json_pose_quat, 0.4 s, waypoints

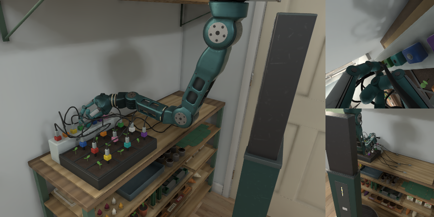R 628 124 1002, 52 67 -54, -80 16 -58, 15, tips 0 -7 152, -18 -11 99, -16 9 151. Base. Camera -101 779 1476, 41 -82 -41, -89 -46 3
{"arm": {"position": [0.628, 0.124, 1.002], "rotation": [0.480, -0.649, 0.589, 0.036], "gripper": 0.015, "thumb": [0.000, -0.007, 0.152], "index": [-0.018, -0.011, 0.099], "middle": [-0.016, 0.009, 0.151]}, "base": [0.000, 0.000, 0.000]}

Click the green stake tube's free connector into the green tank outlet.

{"arm": {"position": [0.628, 0.124, 0.986], "rotation": [0.479, -0.649, 0.590, 0.036], "thumb": [0.000, 0.012, 0.139], "index": [-0.018, -0.010, 0.099], "middle": [0.012, -0.005, 0.133]}}
